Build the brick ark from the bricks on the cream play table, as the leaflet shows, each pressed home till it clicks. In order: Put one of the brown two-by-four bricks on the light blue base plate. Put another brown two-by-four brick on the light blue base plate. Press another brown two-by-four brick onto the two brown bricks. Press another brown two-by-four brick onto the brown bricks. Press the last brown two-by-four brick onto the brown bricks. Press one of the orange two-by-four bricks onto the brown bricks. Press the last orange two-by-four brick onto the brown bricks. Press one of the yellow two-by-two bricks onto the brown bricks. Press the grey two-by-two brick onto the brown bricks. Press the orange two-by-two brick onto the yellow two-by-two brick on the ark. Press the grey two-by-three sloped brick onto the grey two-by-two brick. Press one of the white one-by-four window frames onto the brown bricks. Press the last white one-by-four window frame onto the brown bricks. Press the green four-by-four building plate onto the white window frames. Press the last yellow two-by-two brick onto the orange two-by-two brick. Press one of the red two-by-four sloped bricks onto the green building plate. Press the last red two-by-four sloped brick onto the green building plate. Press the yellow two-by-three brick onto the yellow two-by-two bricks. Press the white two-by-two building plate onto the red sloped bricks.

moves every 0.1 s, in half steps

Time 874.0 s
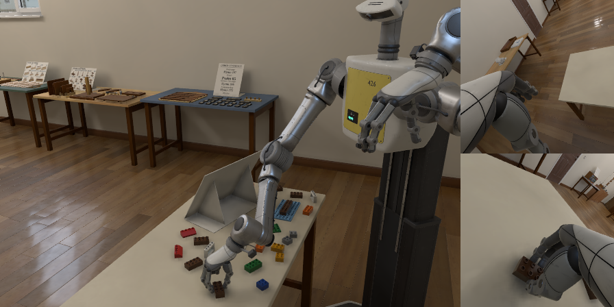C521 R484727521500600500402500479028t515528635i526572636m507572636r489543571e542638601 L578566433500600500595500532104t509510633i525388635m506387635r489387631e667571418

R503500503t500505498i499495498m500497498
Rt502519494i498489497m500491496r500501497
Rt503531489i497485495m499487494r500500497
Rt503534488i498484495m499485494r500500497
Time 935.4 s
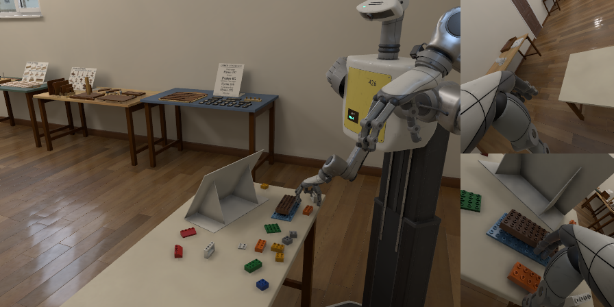C521 R588720660500600500413500549075t511505634i526597636m507597635r489543571e668612679 L578566434500600500595500532104t509510633i525388635m506387635r489387631e667571418

hold
hold
R501500502
Rt500503500i500499500m500498500
R498504501t501506500i500496500m500495500
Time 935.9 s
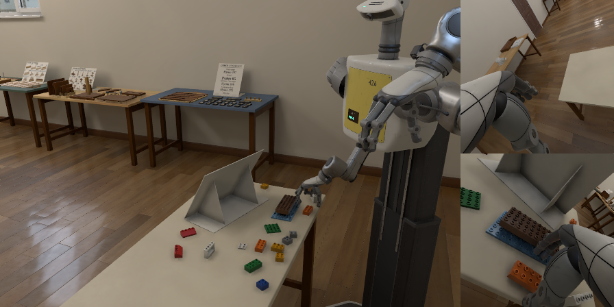C521 R588721660500600500413500549073t511507634i526596636m507596635r489543571e668612678 L578566433500600500595500532104t509510633i525388635m506387635r489387631e667571418

R496512499t501509500i500492500m500492500
R496524499t502510501i500490500m500490500
R498532501t502511501i500490500m500489500
R499526503t502510500i500490500m500489500
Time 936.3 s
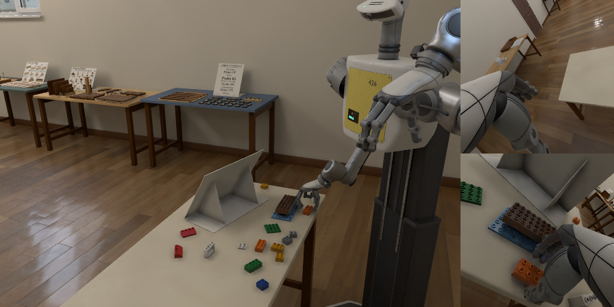C521 R588726660500600500413500549048t513519635i526584636m506583635r489543571e667616676 L578566433500600500595500532104t509510633i525388635m506387635r489387631e667571418

R501514502t502509500i500490500m500490500
R501506502t502509500i500489500m500490500
Rt502509500m500495500
Rt501503500i500494500m500495500
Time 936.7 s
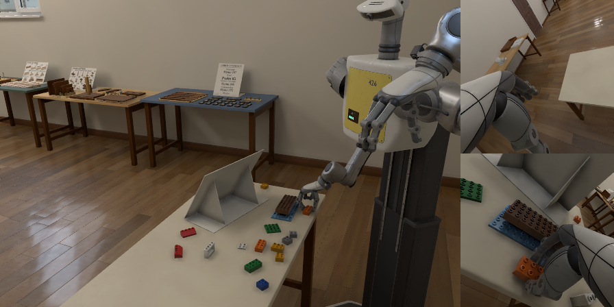C521 R588727660500600500413500549029t515528635i526573636m507573636r489543571e667617675 L578566433500600500595500532104t509510633i525388635m506387635r489387631e667571418

R498500501t500505499i499496499m500496499
Rt502519494i498490497m500490496r500500498
Rt503532489i498485495m500486494r500500497
Rt503533487i498484494m499485493r500500497
